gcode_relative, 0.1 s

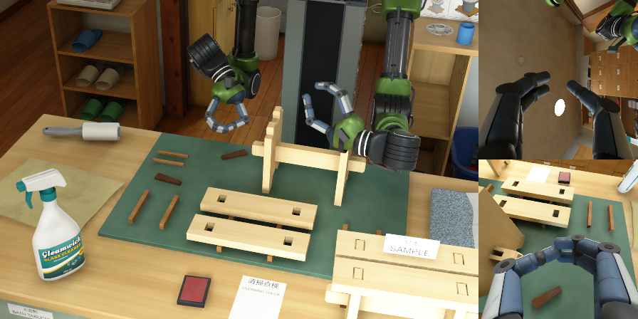R 517 -170 145, 76 13 -63, 25 -96 11, 0, tips 0 -5 125, 12 3 128, -12 4 128. L 565 59 323, -40 -74 55, 14 -64 -76, 26, tips 0 22 146, 12 -21 146, -12 -21 146. Base. Camera 1877 193 1058, -79 -19 -58, -24 97 2

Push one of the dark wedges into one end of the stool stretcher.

T1 G91 G1 X-4.3 Y-1.9 Z-3.9 A1.2 B3.3 C-3.7 S26.5
T1 M100 (thumb) 0.0 -2.7 0.9
T1 M100 (index) 0.0 6.5 0.9
T1 M100 (middle) 0.0 6.4 1.1
T2 G91 G1 X-1.0 Y-0.7 Z0.4 A0.0 B0.0 C0.0 S26.2
